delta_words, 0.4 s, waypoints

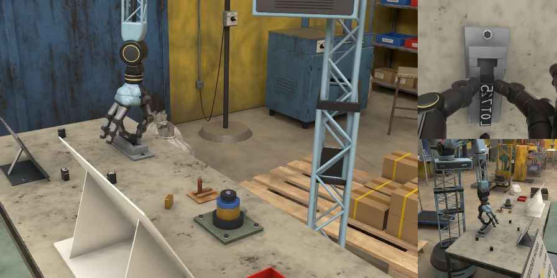R -259 581 1600, -6 100 -5, -83 -7 -55, 16, tips 0 -21 176, 30 98 176, 0 18 177, -30 96 176. Camera 651, 0 35 94, 100 0 0

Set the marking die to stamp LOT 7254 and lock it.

R left 1 up 1 near 1 tipaway 0 close 15t500513496i500500500m500483494r500500500
